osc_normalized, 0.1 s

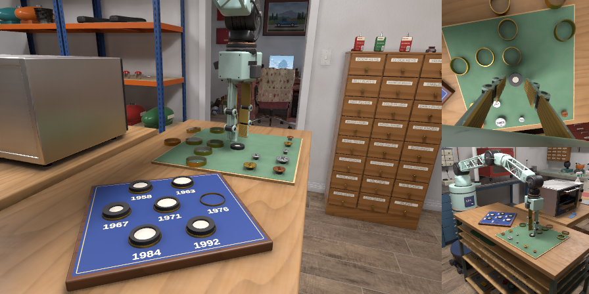R 1120 -40 923, 0 0 -100, 96 -28 0, 57. Base. Camera 291 -255 1155, 90 29 -31, 32 -95 2

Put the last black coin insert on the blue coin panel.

[-0.001, 0.000, -0.036, 0.000, 0.000, 0.000, 0.36, 0.000, 0.000, 0.000]
